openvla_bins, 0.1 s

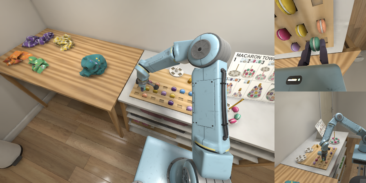R 37 -15 791, 1 57 82, -33 77 -54, 24. Base. Camera 713, 0 -57 -82

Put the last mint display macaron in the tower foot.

149 125 127 128 128 128 64 128 128 128
